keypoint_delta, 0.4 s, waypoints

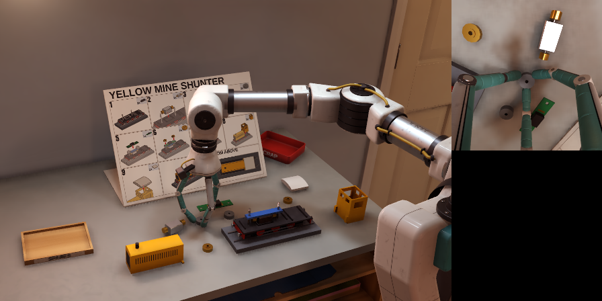R -15 866 1210, 0 100 0, -40 0 91, 22, tips 0 -16 199, 15 8 199, -17 9 199. Camera 878, 3 48 88, 100 -5 0

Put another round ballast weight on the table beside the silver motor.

R499497500504500495500500503t500498500i502501500m498501500
